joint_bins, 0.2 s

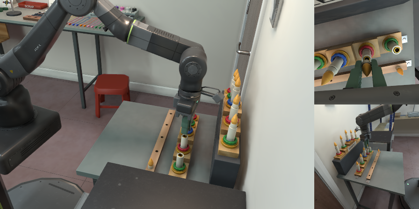R joints 76 55 52 0 73 -167, 153 -653 134, 0 0 -100, -100 -1 0, 17. Torso joints 420. Base. Camera -545 -816 680, 78 30 -54, 38 -93 4

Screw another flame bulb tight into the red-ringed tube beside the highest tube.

128 129 129 128 127 128 30 128 128 128 128
